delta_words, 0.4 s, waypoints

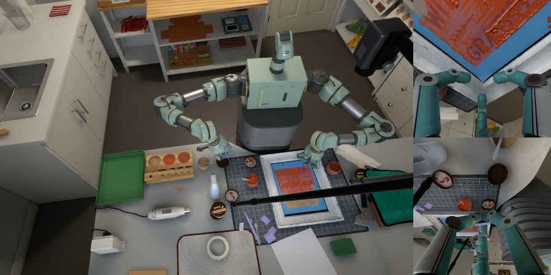R 23 1082 582, 34 94 3, 38 -17 91, 1, tips 0 -8 146, 7 0 146, -9 7 147. L 479 1237 614, 7 99 8, -99 5 16, 44, tips 0 30 133, 26 -15 133, -26 -15 133. Base. Camera 1280, -6 84 53, 100 7 0

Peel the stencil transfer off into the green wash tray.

R near 1 tipaway 0 close 1t500510494i485495491m516488489 L near 1 open 1t500500500i500500500m500500500 B500500500
